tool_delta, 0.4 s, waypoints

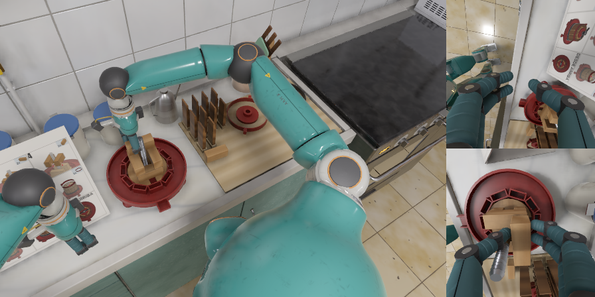R -213 750 546, -1 100 1, -48 -2 87, 28, tips 0 -22 145, 12 23 146, -12 22 147. L -269 702 261, 4 100 8, -64 -4 77, 22, tips 0 20 145, 12 -19 147, -12 -19 146. Base. Camera 924, 5 81 58, 100 -6 0

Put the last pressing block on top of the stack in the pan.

R500500485500500500504t500497500i500501500m500501500 L500500500500500500501t500500500i500500500m500500500
